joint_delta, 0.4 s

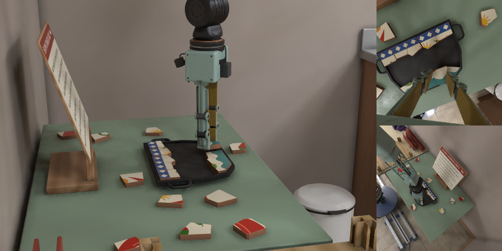R joints -2 34 126 0 20 163, 637 24 60, 0 0 -100, 32 -95 0, 46. Torso joints 83. Base. Camera -219 1145 539, 61 -74 -30, -77 -63 -1

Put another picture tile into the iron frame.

R500508502500489500497 B500500500
